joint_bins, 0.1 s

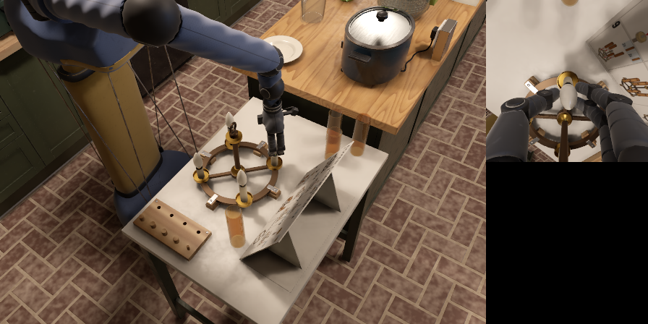R joints 107 18 -136 103 -47 6 -137, 738 -91 132, 1 0 -100, 61 -79 0, 24, tips 0 -24 177, 15 24 179, -15 21 179. Torso joints 842. Base. Camera 1180 -1000 1255, -34 54 -77, 88 46 -7

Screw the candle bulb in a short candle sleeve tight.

124 131 134 127 122 126 164 12 128 131 127 128 126 128 128 126 128 128 128 128 128
